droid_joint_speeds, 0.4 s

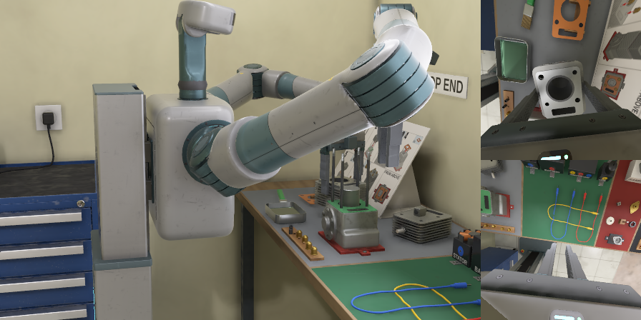R joints 140 61 -103 126 -52 101 -112, 386 -306 1169, 0 0 -100, -2 -100 0, 24. L joints 109 53 -107 115 99 -84 -14, 541 291 954, -1 0 -100, 96 28 -1, 108. Torso joints 651. Base. Camera -190 -1444 1428, 23 95 -21, 97 -24 0

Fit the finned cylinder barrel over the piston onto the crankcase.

[0.00, -0.01, 0.00, -0.01, 0.00, 0.00, 0.00, 0.81, 0.37, -0.17, 0.22, -0.23, 0.44, -0.40, -0.18, 0.24, -0.002, 0.000, 0.000, 0.000]
